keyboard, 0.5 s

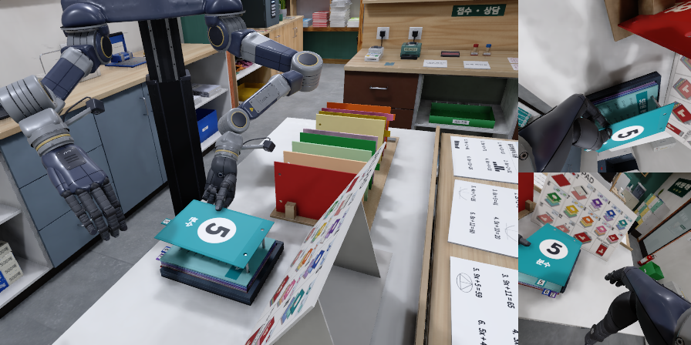R -313 375 546, 0 100 0, 77 0 -64, 96, tips 15 -12 123, 21 106 124, 4 106 125, -13 107 122, -28 104 102. L -123 472 690, -17 9 -98, 14 -98 -11, 0, tips 16 -40 123, 17 -51 125, 7 -45 63, -10 -43 56, -22 -42 51. Base. Camera 562, -3 48 87, 100 6 0

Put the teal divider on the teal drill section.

L> f20 s1 i2
